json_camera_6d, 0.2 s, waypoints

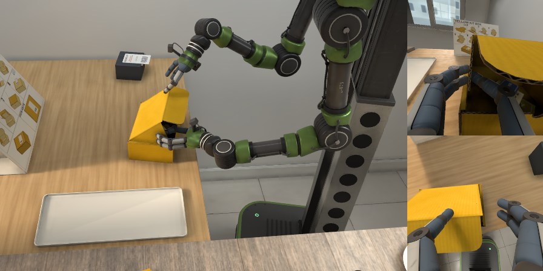R -124 -192 1622, -60 58 55, 8 -64 77, 79, tips 0 -49 146, 12 48 147, -12 48 146. L -143 -3 1531, -99 -8 11, 13 -63 76, 0, tips 0 -1 142, 12 -17 146, -12 -18 146. Base. Camera 1096, 5 -77 -64
{"right": {"position": [-0.124, -0.192, 1.622], "rotation": [-0.797, -0.504, -0.333, 0.082, -0.637, 0.767], "gripper": 0.079, "thumb": [0.000, -0.049, 0.146], "index": [0.012, 0.048, 0.147], "middle": [-0.012, 0.048, 0.146]}, "left": {"position": [-0.143, -0.003, 1.531], "rotation": [-0.007, -0.769, -0.639, 0.134, -0.634, 0.762], "gripper": 0.000, "thumb": [0.000, -0.001, 0.142], "index": [0.012, -0.017, 0.146], "middle": [-0.012, -0.018, 0.146]}, "base": [0.000, 0.000, 0.000]}

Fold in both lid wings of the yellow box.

{"right": {"position": [-0.175, -0.158, 1.602], "rotation": [-0.890, -0.383, -0.248, 0.064, -0.643, 0.763], "gripper": 0.079, "thumb": [0.000, -0.049, 0.146], "index": [0.012, 0.048, 0.146], "middle": [-0.012, 0.048, 0.146]}, "left": {"position": [-0.143, -0.002, 1.532], "rotation": [-0.008, -0.769, -0.640, 0.136, -0.635, 0.761], "gripper": 0.002, "thumb": [0.000, 0.001, 0.142], "index": [0.012, -0.019, 0.146], "middle": [-0.012, -0.020, 0.146]}, "base": [0.000, 0.000, 0.000]}
